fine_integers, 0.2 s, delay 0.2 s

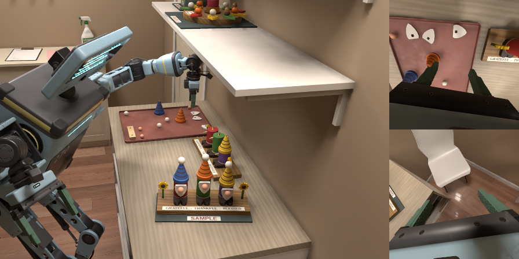R 367 -471 267, 55 -14 -82, -25 -97 0, 110. L 441 597 156, -1 -1 -100, 35 -94 1, 72. Base. Camera 840 -1062 920, -20 86 -48, 97 25 5
36741,-47112,26726,29039,-3663,9107,11000,44144,59663,15556,30828,5496,-150,7226,0,0,0

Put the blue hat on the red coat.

36731,-47130,26699,29035,-3669,9102,11000,33667,65985,13948,26862,16283,-146,7226,-8,8,1
